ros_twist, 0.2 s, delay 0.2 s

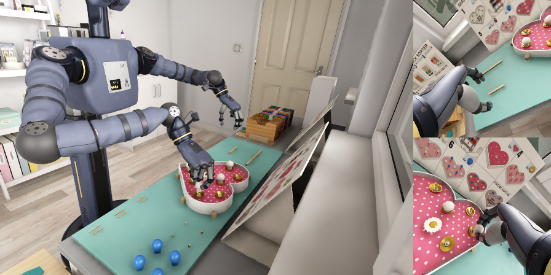R 571 -172 92, 0 0 -100, 99 -16 0, 17, tips 15 30 125, 24 62 125, 6 62 126, -10 43 56, -22 42 51. L 521 245 142, 0 0 -100, -99 16 0, 56, tips 15 -11 124, 24 -82 126, 6 -82 125, -10 -40 66, -22 -39 59. Base. Camera 804 -716 489, -35 85 -39, 92 40 6

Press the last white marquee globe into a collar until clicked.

right_twist: {linear: {x: 0.001, y: 0.000, z: -0.026}, angular: {x: -0.04, y: -0.01, z: 0.00}}
right_gripper: {position: 0.002}
right_thumb: {thumb_x: 0.000, thumb_y: 0.026, thumb_z: -0.010}
right_index: {index_x: -0.001, index_y: -0.016, index_z: -0.003}
right_middle: {middle_x: -0.003, middle_y: -0.013, middle_z: -0.005}
right_ring: {ring_x: 0.002, ring_y: 0.003, ring_z: 0.005}
right_little: {little_x: 0.000, little_y: 0.000, little_z: 0.000}
left_twist: {linear: {x: 0.000, y: 0.000, z: 0.000}, angular: {x: 0.00, y: 0.00, z: 0.00}}
left_gripper: {position: 0.056}
left_thumb: {thumb_x: 0.000, thumb_y: 0.000, thumb_z: 0.000}
left_index: {index_x: 0.000, index_y: 0.000, index_z: 0.000}
left_middle: {middle_x: 0.000, middle_y: 0.000, middle_z: 0.000}
left_ring: {ring_x: 0.000, ring_y: 0.000, ring_z: 0.000}
left_little: {little_x: 0.000, little_y: 0.000, little_z: 0.000}
cmd_vel: {linear: {x: 0.000, y: 0.000}, angular: {z: 0.00}}
